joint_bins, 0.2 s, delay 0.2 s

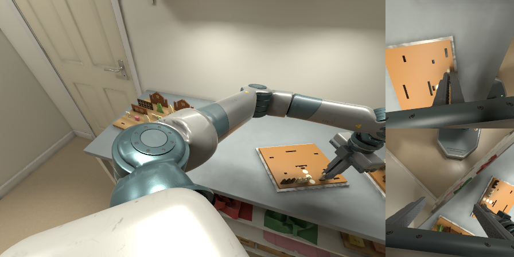R joints 104 17 -84 90 -76 100 -106, 601 -25 300, 0 0 -100, 0 100 0, 128. L joints 76 31 -77 85 -103 95 36, 681 191 62, 0 0 -100, -27 -96 0, 5. Torso joints 754. Base. Head 69 43. Camera 87 78 604, 26 68 -68, 93 -36 0

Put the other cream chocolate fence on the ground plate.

128 128 128 128 128 128 128 255 127 128 127 128 127 127 128 0 128 128 128 128 128 128
